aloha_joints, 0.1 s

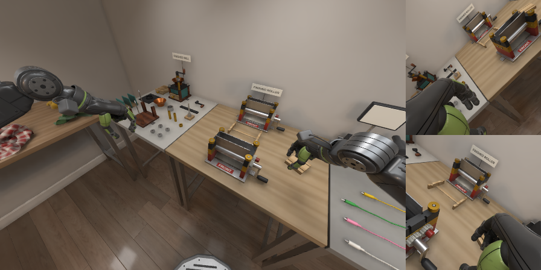R joints 33 66 -24 132 52 -84 66, 437 -280 149, 9 20 -98, 96 -26 3, 28, tips 15 17 124, 15 76 126, 7 44 74, -10 40 66, -21 39 59. L joints 98 77 -81 109 102 -68 -7, 451 308 231, 0 0 -100, -77 64 0, 36, tips 15 -21 125, 24 -72 125, 6 -73 126, -10 -41 66, -21 -39 60. Torso joints 433. Base. Camera 105 7 549, 74 6 -67, 8 -100 0
[1.716, 1.338, -1.422, 1.894, 1.773, -1.191, -0.121, 0.38, 0.015, -0.021, 0.125, 0.024, -0.072, 0.125, 0.006, -0.073, 0.126, -0.010, -0.041, 0.066, -0.021, -0.039, 0.060, 0.574, 1.160, -0.411, 2.296, 0.902, -1.468, 1.154, 0.29, 0.015, 0.017, 0.124, 0.015, 0.076, 0.126, 0.007, 0.044, 0.074, -0.010, 0.040, 0.066, -0.021, 0.039, 0.059, 0.433, 0.000, 0.000, 0.000]

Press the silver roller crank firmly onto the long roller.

[1.716, 1.339, -1.421, 1.895, 1.773, -1.191, -0.121, 0.38, 0.015, -0.021, 0.125, 0.024, -0.072, 0.125, 0.006, -0.072, 0.126, -0.010, -0.041, 0.066, -0.021, -0.039, 0.060, 0.755, 1.143, -0.428, 2.221, 1.032, -1.574, 0.936, 0.29, 0.015, 0.017, 0.124, 0.015, 0.077, 0.125, 0.007, 0.044, 0.074, -0.010, 0.040, 0.066, -0.021, 0.039, 0.059, 0.433, 0.000, 0.000, 0.000]
